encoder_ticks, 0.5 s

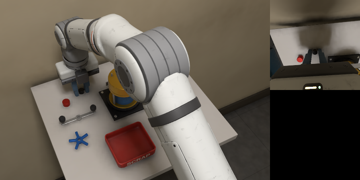R joints -7 49 75 0 56 6, 710 76 12, 0 0 -100, 1 -100 0, 23. Torso joints 368. Camera 92 220 763, 56 -30 -77, -44 -90 3
1971,2606,2902,2044,2685,2120,23,368

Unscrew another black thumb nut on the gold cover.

1971,2589,2893,2044,2712,2119,26,368
